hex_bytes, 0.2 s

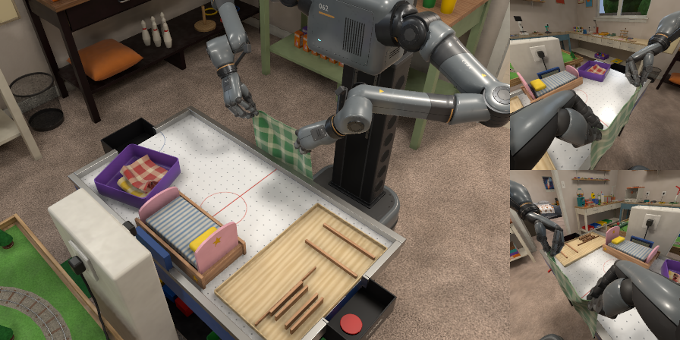R -41 893 1205, 59 80 -5, -25 13 -96, 0, tips 15 40 124, 24 50 125, 6 50 125, -13 47 121. L 114 891 1052, -5 81 58, 96 -12 25, 0, tips 14 -41 124, 24 -52 125, 6 -52 125, -13 -48 121. Base. Camera 1070, -3 69 72, 100 4 0

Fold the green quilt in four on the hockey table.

7638FD7FD74B7AB852FFD80080080080080080080080080080080080075A7047FB8C87B67ABFFF800800800800800800800800800800800800800800800
